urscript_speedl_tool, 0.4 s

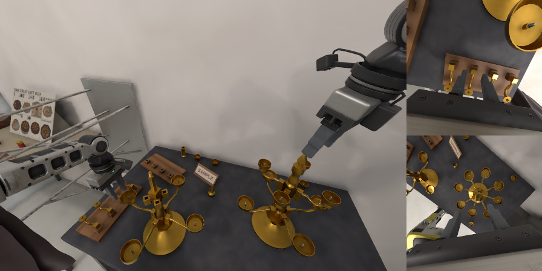R 237 188 256, -10 98 17, 86 0 51, 59. L -311 485 370, 8 100 -3, -32 0 -95, 33. Base. Head -11 33. Camera 558, 0 54 84, 100 0 0

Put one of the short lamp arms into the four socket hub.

speedl(in_tool([0.000, 0.000, 0.000, 0.00, 0.00, 0.00]), a=5) # right
rq_move(119) # right
speedl(in_tool([-0.004, -0.001, 0.060, 0.00, 0.00, 0.00]), a=5) # left
rq_move(179) # left
set_base([0.000, 0.000, 0.000])
set_head([0.00, 0.00])
